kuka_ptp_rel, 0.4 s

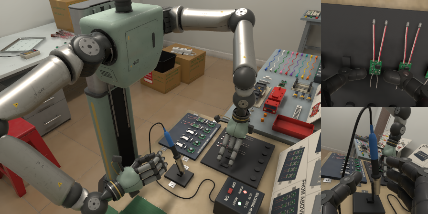R joints 46 86 -108 107 38 62 128, 363 -265 122, 25 96 10, 87 -27 42, 38, tips 0 -29 145, 23 27 146, 0 27 146, -23 27 147. L joints 97 10 -117 86 -64 9 75, 538 27 18, 0 -2 -100, 2 100 -2, 23, tips 0 22 129, 23 -100 132, 0 -19 130, -23 -101 131. Torso joints 688. Base. Camera 698 -694 711, -48 67 -57, 83 56 -4

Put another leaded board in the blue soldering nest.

R: GRIP(38.3)
L: PTP_REL {A1 -1.25, A2 -0.42, A3 -0.45, A4 -1.02, A5 0.67, A6 -0.74, A7 -0.46}
L: GRIP(22.4)
L: SET_thumb({thumb_x 0.0, thumb_y -1.0, thumb_z -0.3})
L: SET_index({index_x 0.0, index_y -1.3, index_z -0.3})
L: SET_middle({middle_x 0.0, middle_y 1.2, middle_z -0.1})
L: SET_ring({ring_x 0.0, ring_y -0.2, ring_z -1.0})
